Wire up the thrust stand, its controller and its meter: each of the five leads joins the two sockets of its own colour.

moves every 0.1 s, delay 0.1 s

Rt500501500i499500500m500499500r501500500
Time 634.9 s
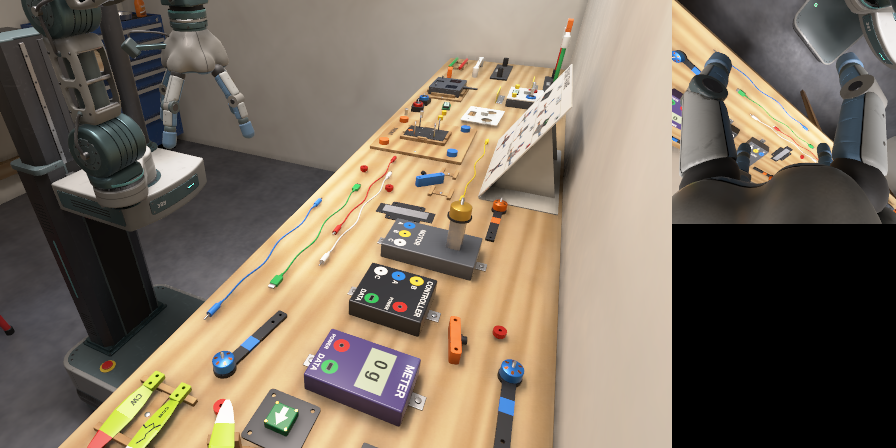C533 R439571445500600500542500591160t500407658i593500658m500593658r407500658e375527471

R500499500t500512500i488500500m500488500r512500500
R500498500
R500498500t500511500i489500500m500489500r511500500
Rt500510499i490500499m500490499r510500499
Rt500511500i489500500m500489500r511500500
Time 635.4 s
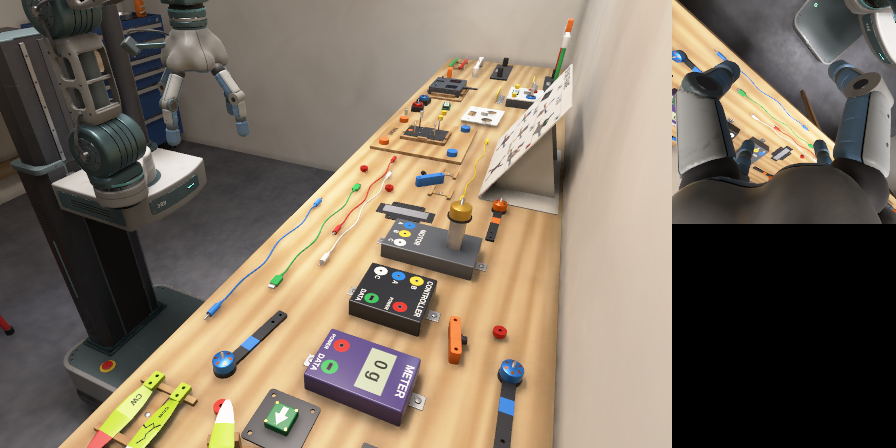C533 R439570445500600500542500591144t500419658i582500658m500582658r418500658e375527471

Rt500511500i489500500m500489500r511500500
Rt500512500i489500500m500489500r511500500
Rt500511500i489500500m500489500r511500500
Rt500511500i489500500m500489500r511500500
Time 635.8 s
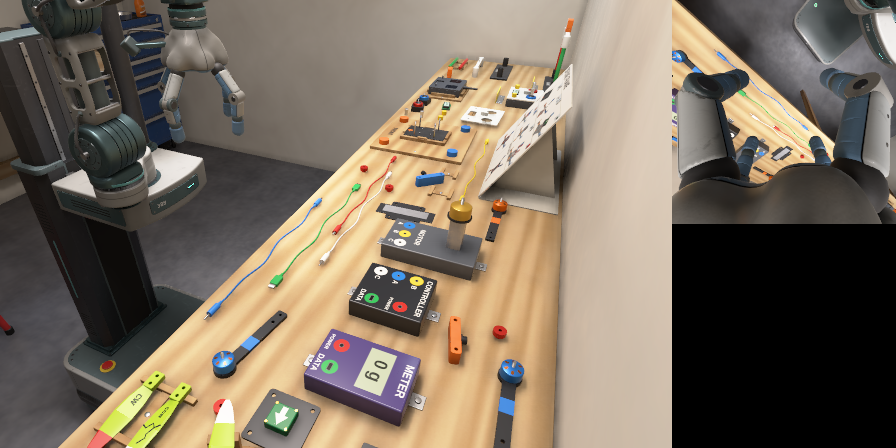C533 R439570445500600500542500591115t500434658i568500658m500568658r432500658e375527471

Rt500512500i489500500m500489500r511500500
Rt500512500i489500500m500489500r511500500 B500500502
Rt500512500i489500500m500489500r511500500 B501500508
Rt500512500i488500500m500488500r512500500 B501500518
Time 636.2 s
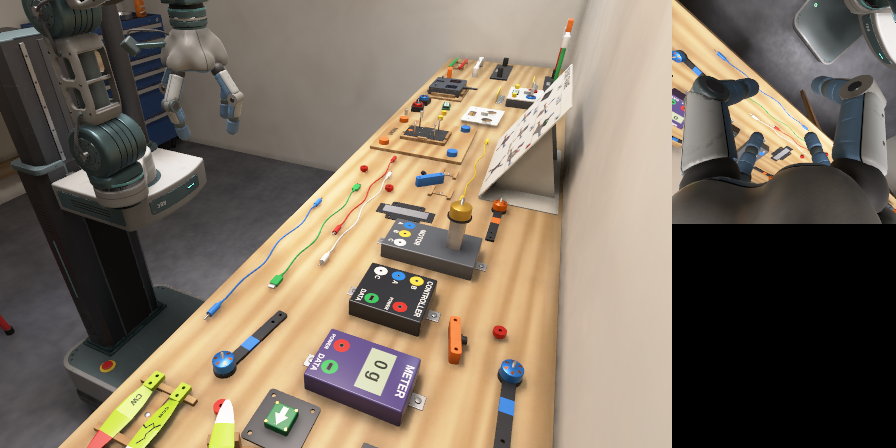C533 R439570446500600500541500591089t500448658i556500658m500556658r444500658e376527471

Rt500512500i488500500m500488500r512500500 B501500527
R500499501t500513500i487500500m500487500r513500500 B502500536
Rt500513500i487500500m500487500r513500500 B503500543
R501500501t500506500i487500500m500487500r513500500 B503500550
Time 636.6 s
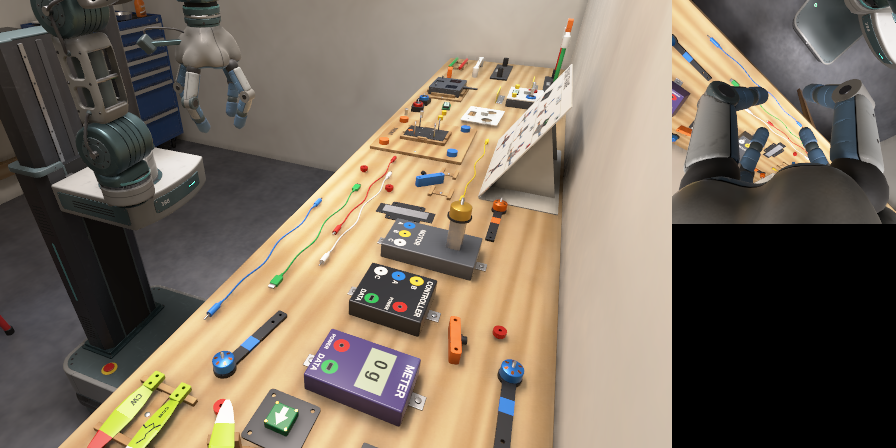C533 R446570454500600500533500594060t500463658i542500658m500542658r458500658e381527474

Rt500506500i494500500m500494500r506500500 B504500556
Ri494500499m500494499r506500499 B504500563
Rt500505499i494500498m500494498r506500498 B504500568
Rt500510496i484500494m500484494r516500494 B504500572
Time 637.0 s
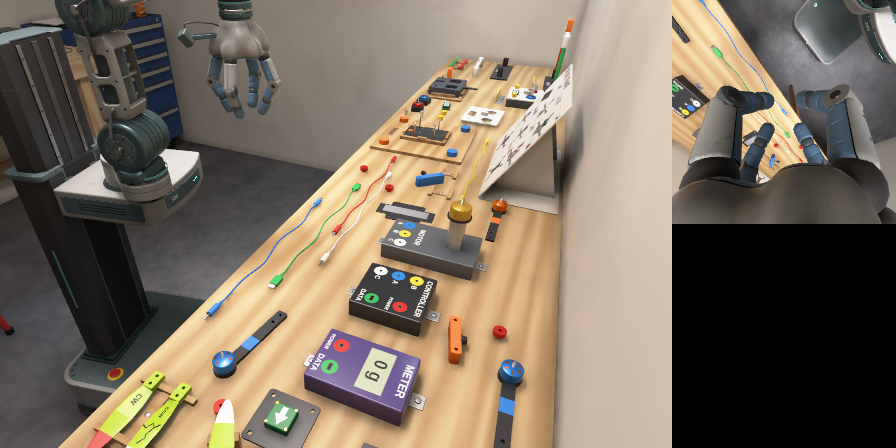C533 R456570469500600500518500598044t500470658i533500658m500533658r467500658e387527478

Rt500499500i498500500m500498500r502500500 B505500575
B505500578
Rt500495502 B505500580
R500500501 B505500581
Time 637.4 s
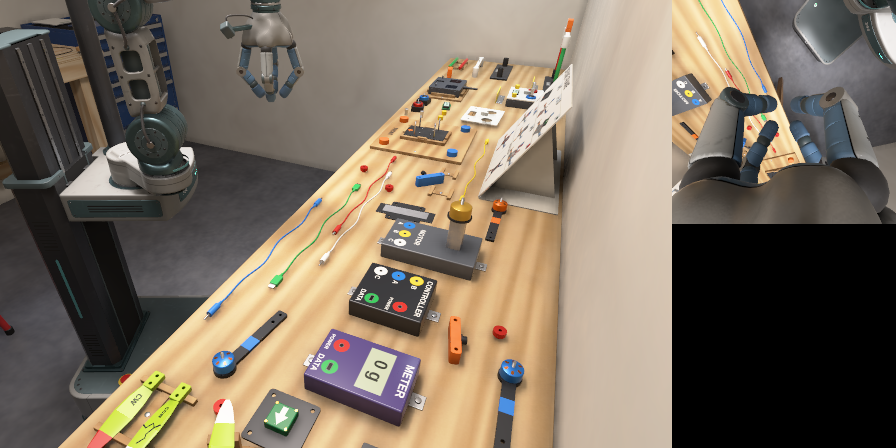C533 R466570498500600500492500600037t500471657i527500657m500527657r473500657e399527490

B505500580
B505500578
B505500575
B505500571
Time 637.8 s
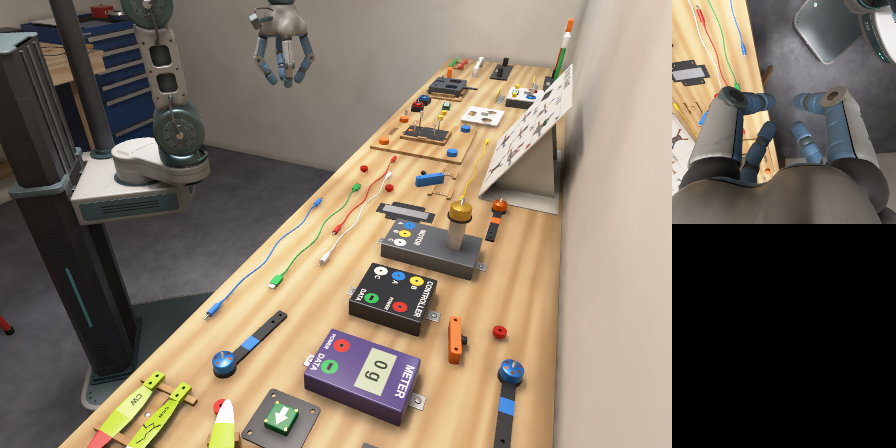C533 R469570526500600500468500595039t500471658i529500657m500529657r471500657e406527502

B504500567
R500500499 B504500561
B504500555
B503500548
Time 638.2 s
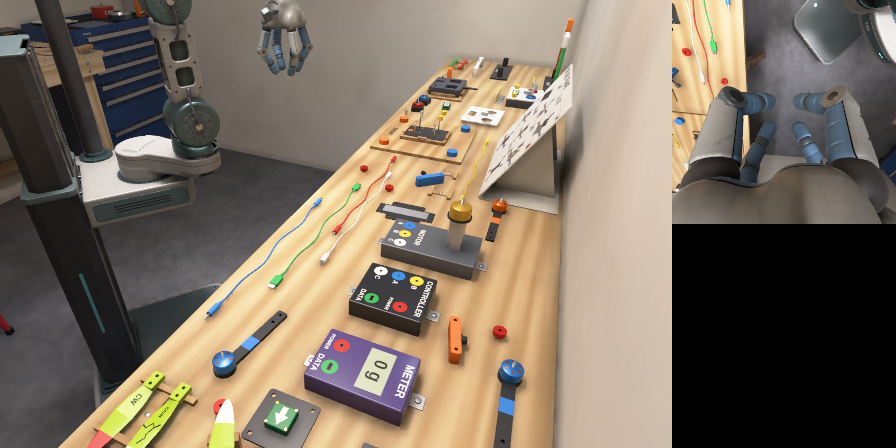C533 R466570547500600500451500587039t500471658i529500657m500529657r471500657e408527510

B502500540
B502500532
B502500523
R501500499 B501500515
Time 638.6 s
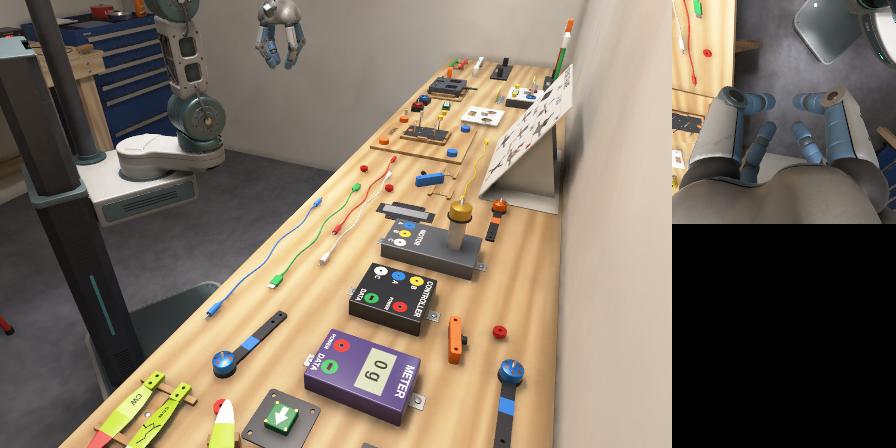C533 R462570561500600500440500580039t500471658i529500657m500529657r471500657e410527517

hold
B504500495
B510500484
B517500473
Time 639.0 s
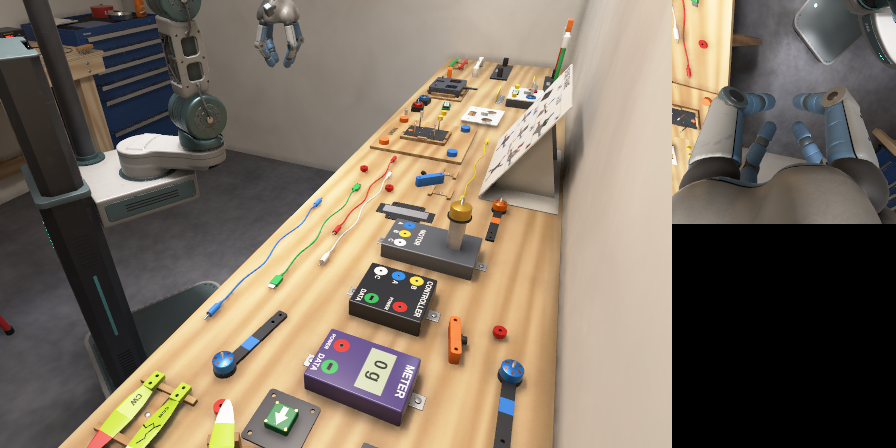C533 R462570563500600500439500579039t500471658i529500657m500529657r471500657e411527519

B523499463
R501500499 B529499453
B535498446
B539498439
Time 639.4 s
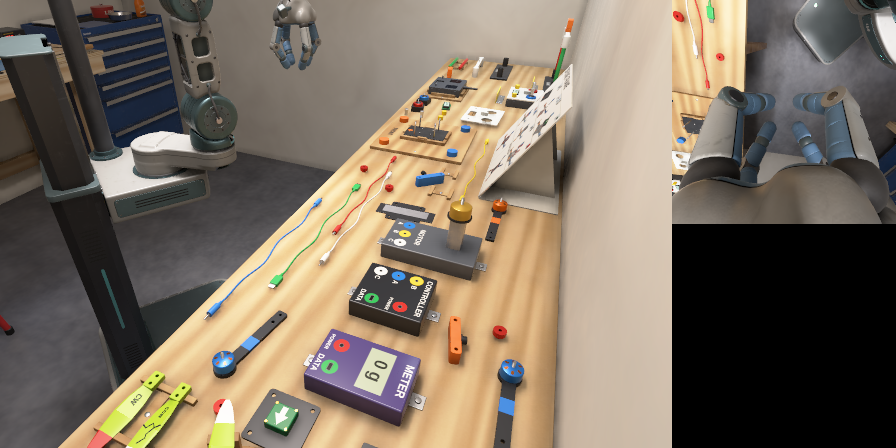C533 R475570557500600500448500585039t500471658i529500657m500529657r471500657e418527518

B543497433
B546497429
B547497426
B548497426
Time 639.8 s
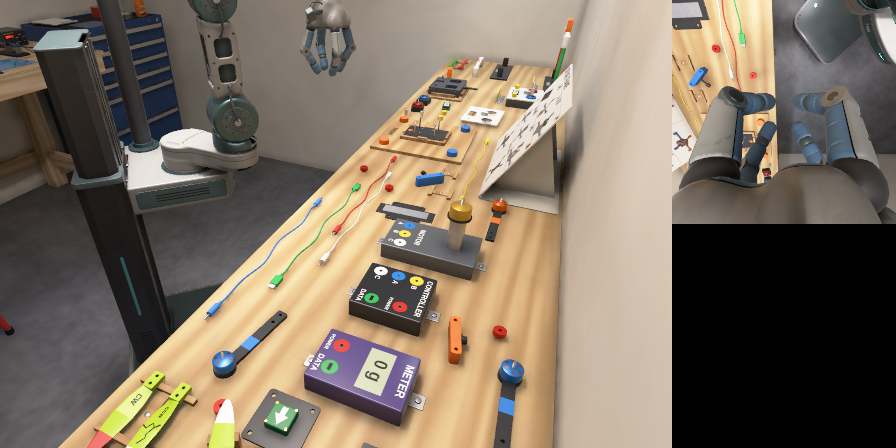C533 R500570540500600500469500595039t500471658i529500657m500529657r471500657e438527515

B548497425
B546497428
R500500499 B543497432
B539497438
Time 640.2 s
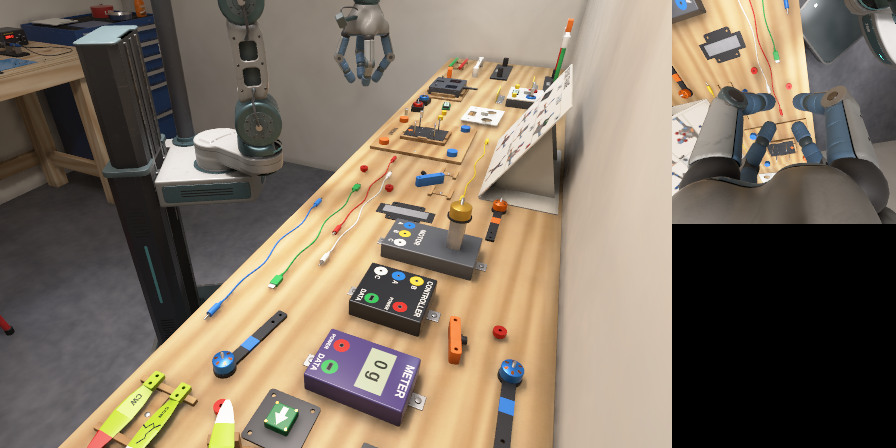C533 R520570518500600500492500600039t500471658i529500657m500529657r471500657e453527508

B535498445
B530498455
R499500501 B524498464
B517499474
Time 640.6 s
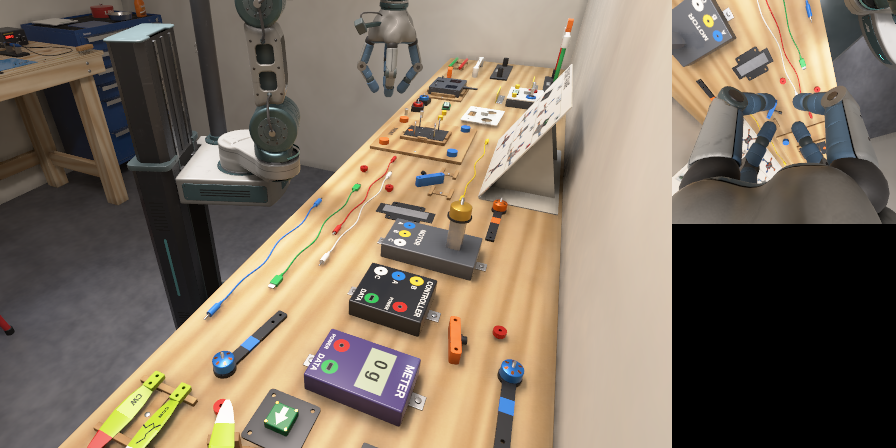C533 R531570500500600500509500600039t500471658i529500657m500529657r471500657e462527502

R499499501 B510499485
R500499502
hold
hold
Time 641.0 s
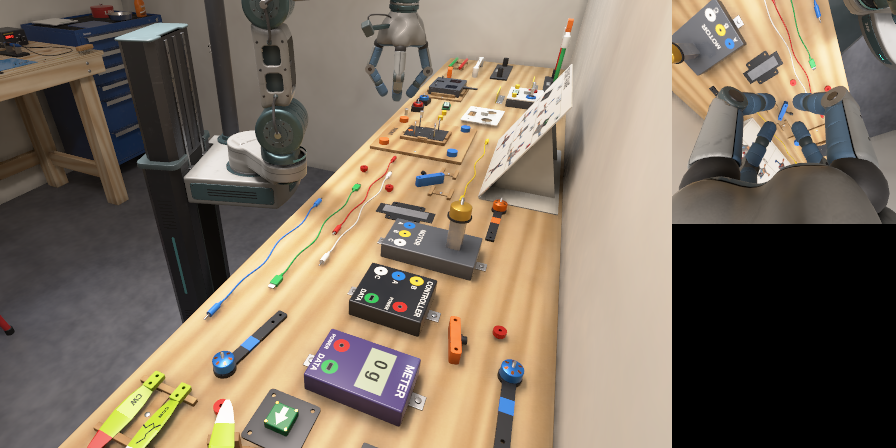C533 R533570496500600500512500599039t500471658i529500657m500529657r471500657e464527501

hold
hold
hold
hold
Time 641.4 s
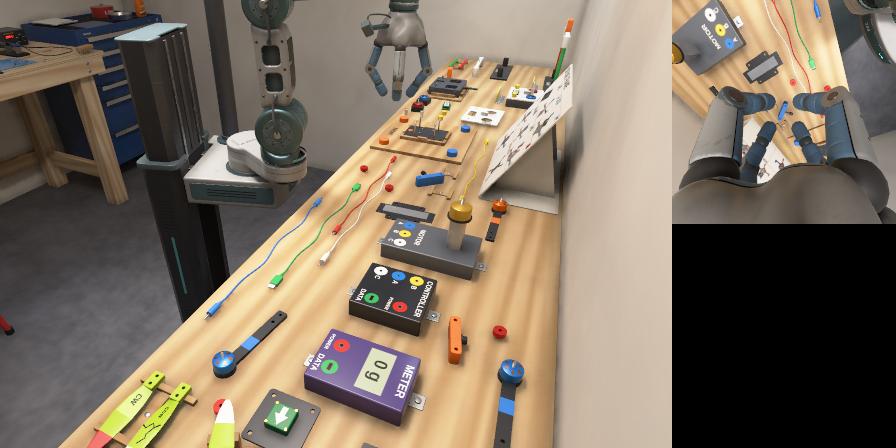C533 R533570496500600500512500599039t500471658i529500657m500529657r471500657e464527501

hold
B500500500
R500497500
R500490500e500491500
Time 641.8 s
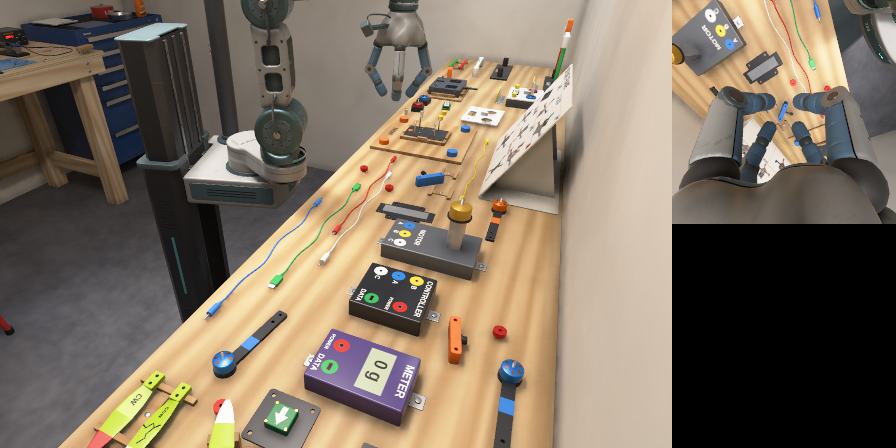C533 R533570496500600500512500599039t500471658i529500657m500529657r471500657e464527501

R500483500e500482500
R500481500e499478500
R500484500e499481500
R500491500e500489500
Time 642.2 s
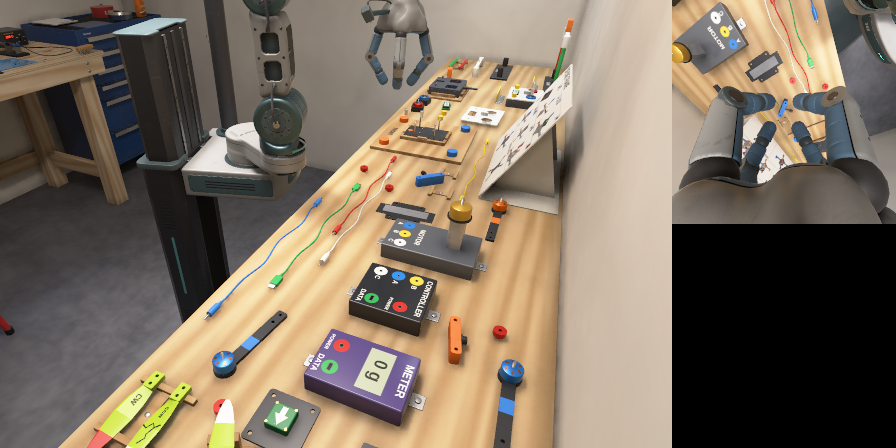C533 R533562496500600500512500599039t500471658i529500657m500529657r471500657e464519501

R500497500
hold
hold
hold
hold
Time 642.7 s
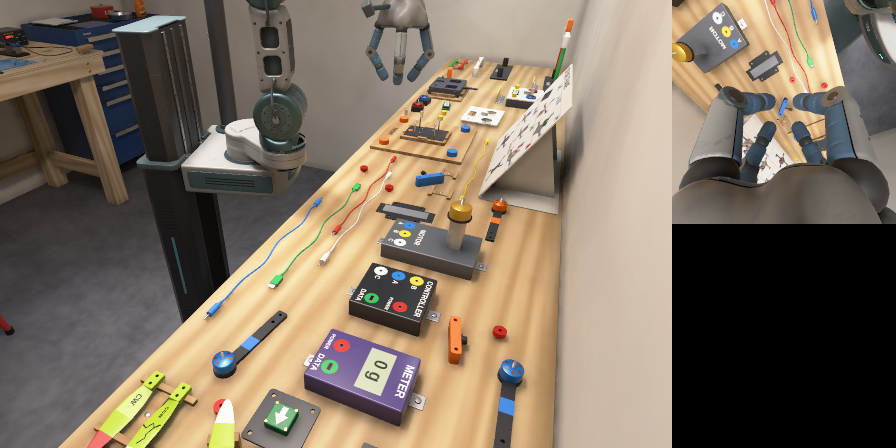C533 R533561496500600500512500599039t500471658i529500657m500529657r471500657e464518501

R502501500500501500500
R506502500500502500500
R511505499500504499500
R516507499500507499500e511500507
R520509499500509498500e515500510
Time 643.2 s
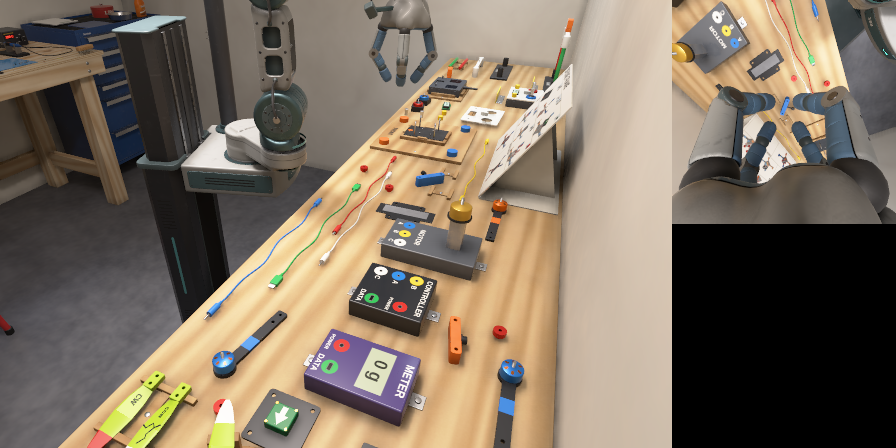C533 R536563495501600500517500599039t500471658i529500657m500529657r471500657e468518502

R525512500500510498500e518500510
R527515498500512498500e521500511
R529517496499514498500e522500513
R530519496499515497500e523501515
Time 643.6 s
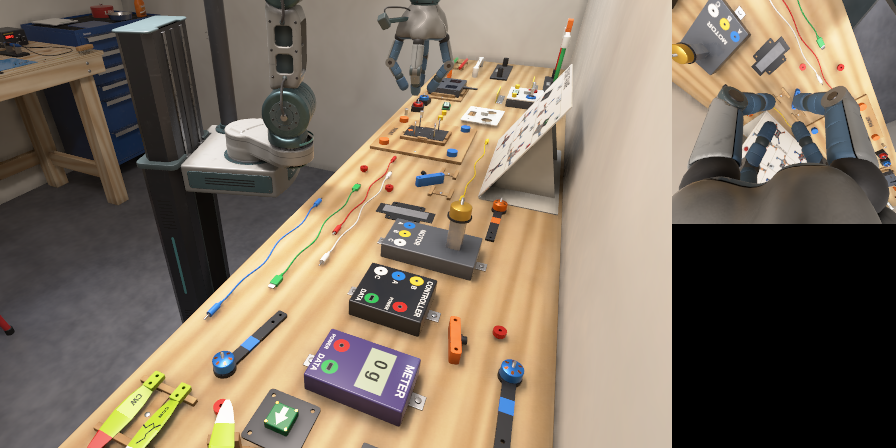C533 R547568495503600500534499594039t500471658i529500657m500529657r471500657e477518507

R530520496499517496500e523501517
R529522494499518496500e524501519
R527523493498518497500e525501520
R524524493497519497500e524501521
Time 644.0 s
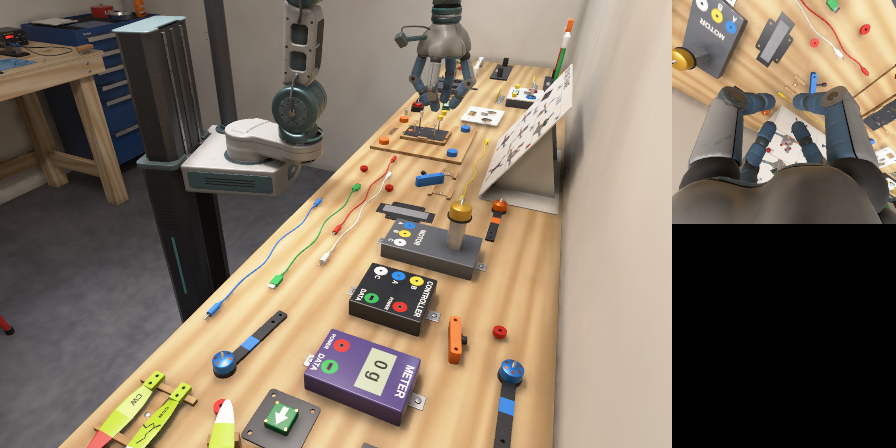C533 R558576493506600498554498584039t500471658i529500657m500529657r471500657e485518512

R520525492497520497500e521502521
R516526491497520497500e519503521
R512525491496519497500e516503521
R507524491496518497500e513503521
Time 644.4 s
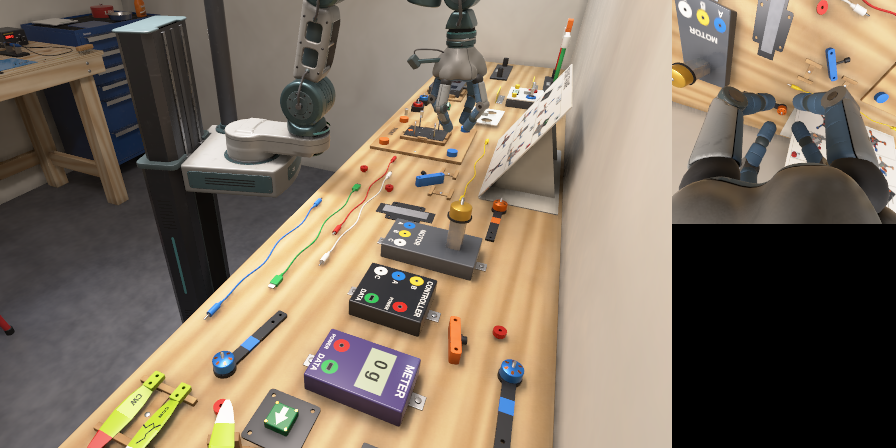C533 R568587489509599493576498565039t500471658i529500657m500529657r471500657e495519520

R502523491496518497500e511503519
R498523490496517497500e509503518
R494521490496516498500e507503516
R492519492496514498500e505503514
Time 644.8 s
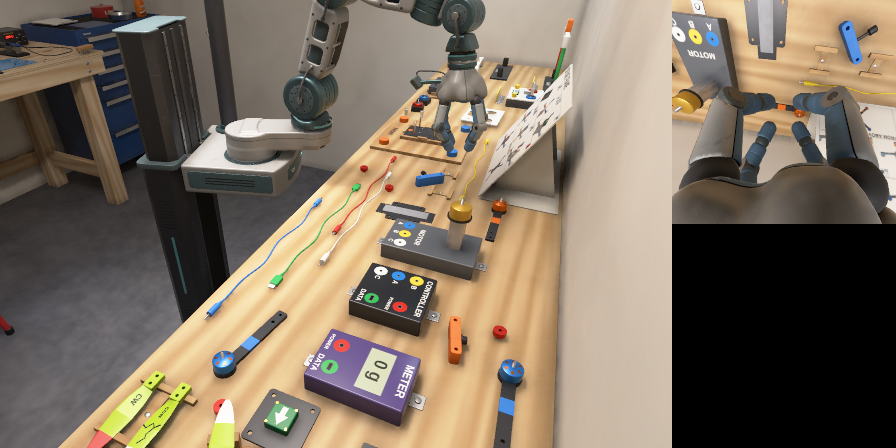C533 R569598484510598485590498543039t500471658i529500657m500529657r471500657e501521528

R491517492496513498500e503503512
R490515493496511499500e502503510
R490513494497509499500e501503509
R491510495497507499500e501502507
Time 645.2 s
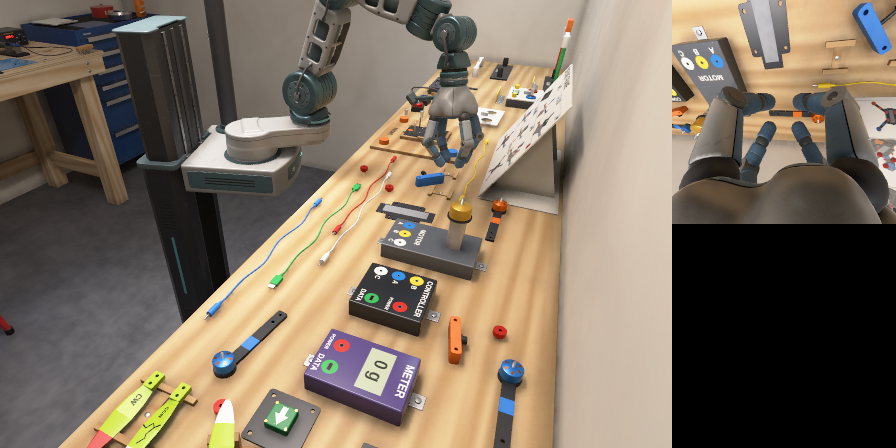C533 R565605481508597478597497525039t500471658i529500657m500529657r471500657e502522533

R493507496498506500500e500502505
R495504498499504500500
R498502499
hold
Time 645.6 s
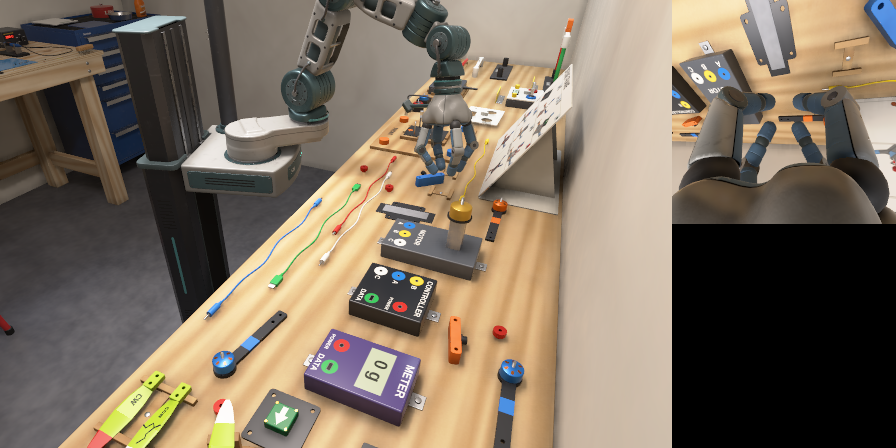C533 R562609479507597475599497516039t500471658i529500657m500529657r471500657e502523535

hold
hold
R503502504500500501500t500503499i497500499m500497499r503500499
R506503508500500502500t500510496i486500494m500486494r514500494
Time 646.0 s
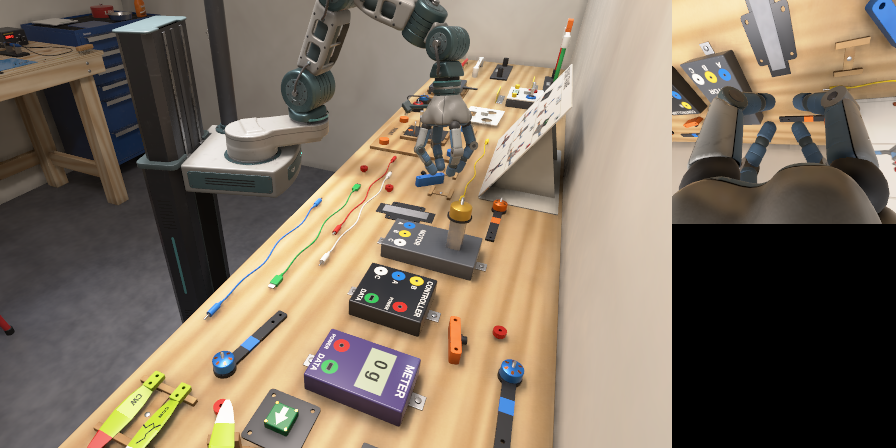C533 R562609479507597475599497516039t500471658i529500657m500529657r471500657e502523535

R512506513501500504500t500504498i494500498m500494498r506500498
R516507517502500505500t500510496i483500493m500483493r517500493
R518509519502500505500t500499501i500500501m500500501r500500501
R518510519502500505500t500506498i491500496m500491496r509500496
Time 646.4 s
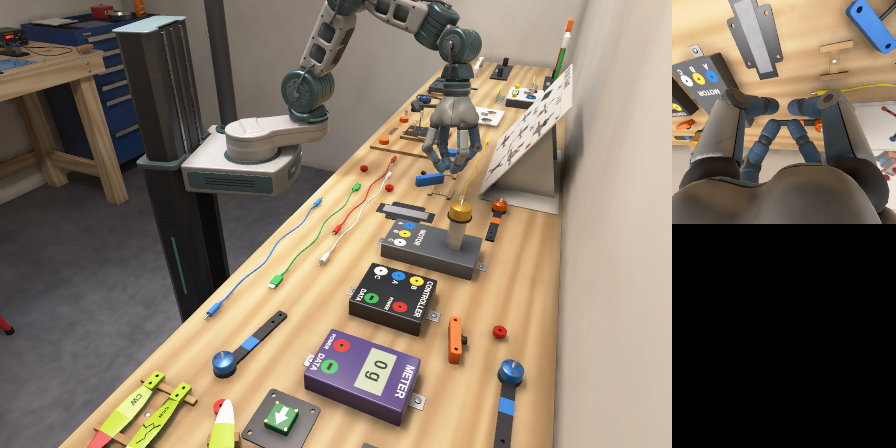C533 R568612486500597477599504516016t500481654i516500652m500516652r484500652e510526535

R517512519502500505500t500493503i511500505m500511505r489500505
R517514518503500505500t500494503
R516515517503500505500
R514515515502500505500
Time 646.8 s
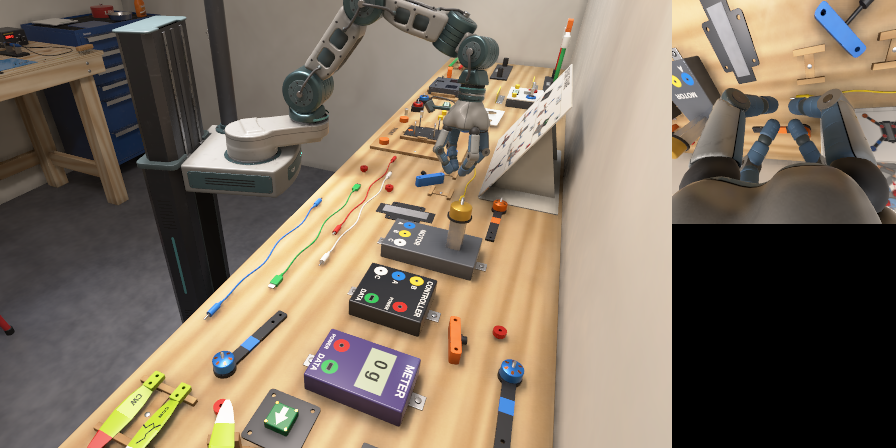C533 R575618494492598481598511516031t500474657i525500657m500525657r475500657e520532535

R510512512501500504500
R507508508501500502500
R503504503501500501500
hold
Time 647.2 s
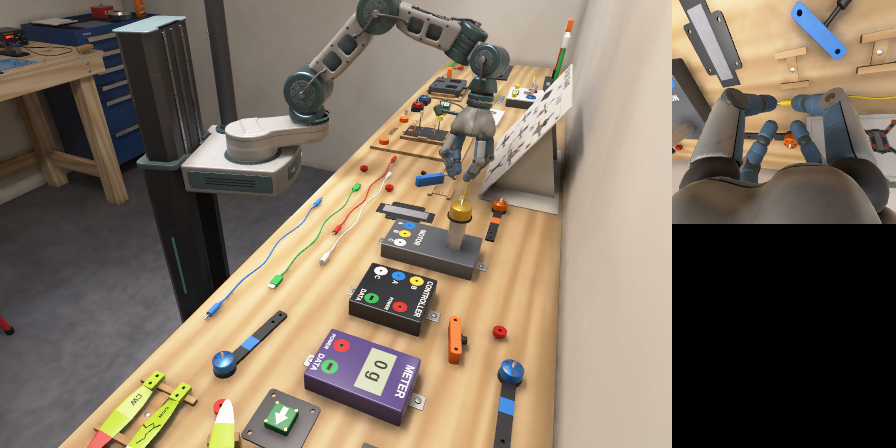C533 R579622498488598482598515516033t500474658i526500657m500526657r474500657e525536535

R500500500
hold
R500500500
R500504497501498499500t500504498i495500498m500496498r505500498
R500509494501496499500t500502500i498500500m500498500r502500500
R500515490502494499500t500503499i496500499m500496499r504500499
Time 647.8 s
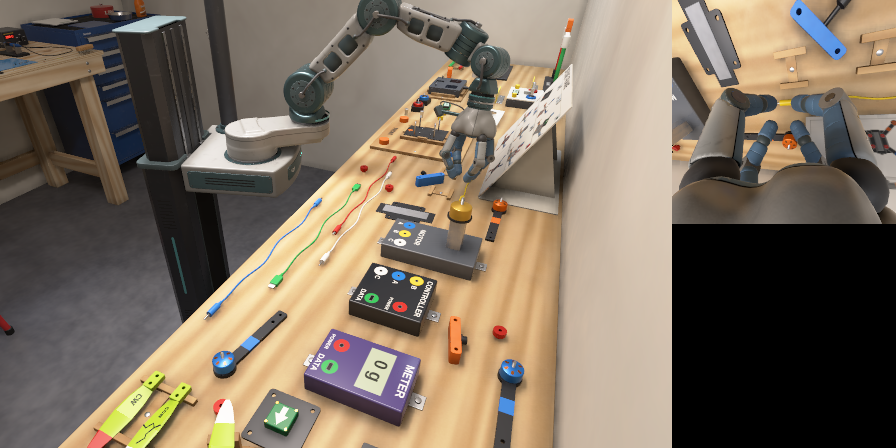C533 R579622498489598483597515517032t500474657i526500657m500526657r474500657e524536534

R501519487503492498500i497500499m500497499r503500499
R501520488503493498500t500499501i502500501m500502501r498500501
R500518492502495498500t500502499i498500499m500498499r502500499
R500515496501497499500i498500499m500498499r502500499
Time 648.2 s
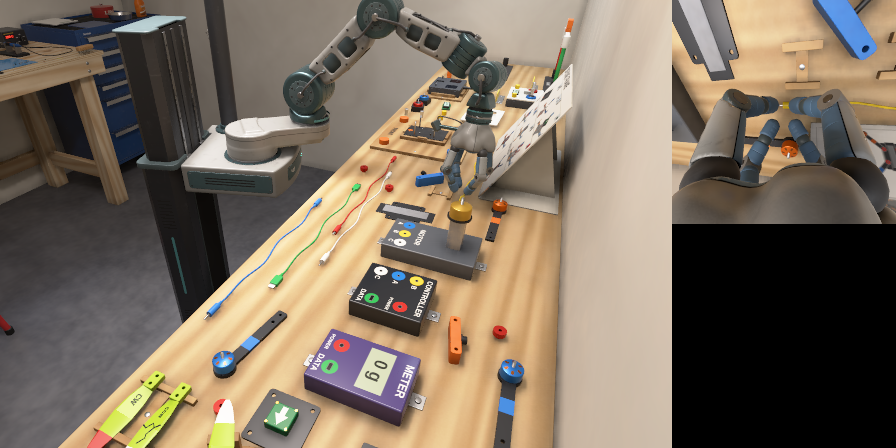C533 R579630493492599485595512527027t500477657i522500656m500523656r478500656e525537530

R500511498t500504500i497500501m500497501r503500501
R500508499i493500501m500493501r507500501
R499506500i499500502m500494502r503500502
R500504500t500504501i497500501m500497501r504500501
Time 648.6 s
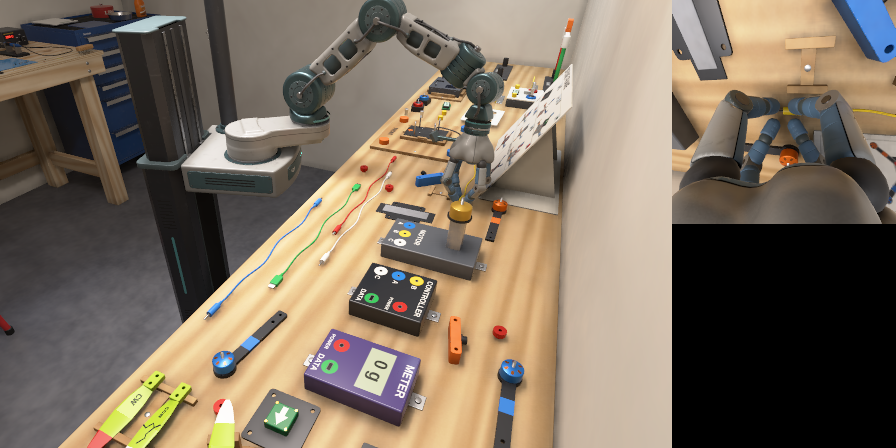C533 R579636492493599486595511530020t500480657i519500657m500519657r481500657e526538528

R500503500i501500500m500501500r503500500
Rt500502500i499500500m500499500r501500500
Rt500501499i495500498m500494498r505500498
Rt500501498r504500498
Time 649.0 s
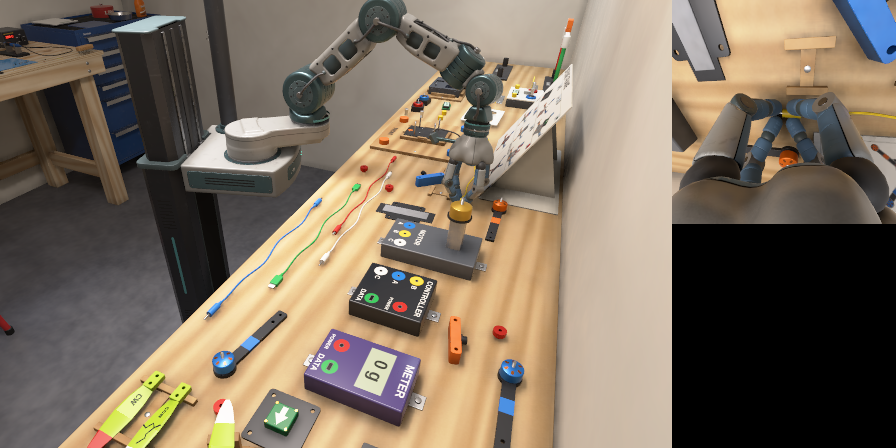C533 R579636492494599486595510530015t500483658i518500657m500517657r484500657e526538528

Ri495500498m500494498r504500498
hold
R499503499r501500499
R498503497
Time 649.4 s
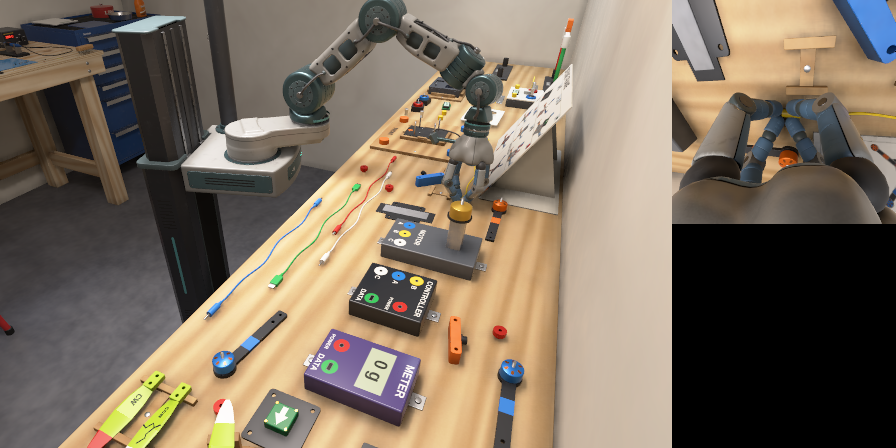C533 R579636492494599486595510530013t500484656i517500657m500516657r488500656e526538528

R496503494
R494502489
R493502486
R492502484500499501500
